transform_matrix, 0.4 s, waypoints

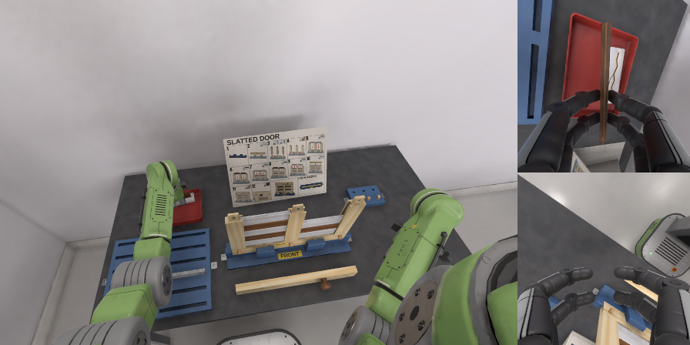R 300 -462 919, -5 -11 -99, -58 82 -6, 25, tips 18 -20 131, 18 20 131, -18 20 130, -18 -20 131. L 655 224 842, 32 9 -94, 92 21 33, 4, tips 18 10 146, 18 -10 146, -18 -10 146, -18 10 146. Base. Head -9 52. Camera 109 -11 1636, 61 -9 -78, -15 -99 0
right matrix: -0.816 -0.575 -0.053 0.300 -0.568 0.816 -0.107 -0.462 0.105 -0.057 -0.993 0.919; gripper: 0.025; thumb: 0.018 -0.020 0.131; index: 0.018 0.020 0.131; middle: -0.018 0.020 0.130; ring: -0.018 -0.020 0.131
left matrix: -0.227 0.921 0.317 0.655 0.974 0.210 0.089 0.224 0.015 0.329 -0.944 0.842; gripper: 0.004; thumb: 0.018 0.010 0.146; index: 0.018 -0.010 0.146; middle: -0.018 -0.010 0.146; ring: -0.018 0.010 0.146
base: 0.000 0.000 0.000
head: -0.150 0.900

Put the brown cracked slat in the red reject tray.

right matrix: -0.816 -0.575 -0.055 0.300 -0.568 0.816 -0.107 -0.463 0.106 -0.056 -0.993 0.919; thumb: 0.018 -0.021 0.130; middle: -0.018 0.019 0.131
left matrix: -0.245 0.900 0.359 0.653 0.969 0.224 0.100 0.224 0.010 0.373 -0.928 0.774; gripper: 0.000; thumb: 0.018 -0.005 0.138; index: 0.018 0.011 0.135; middle: -0.018 0.012 0.135; ring: -0.018 -0.011 0.135
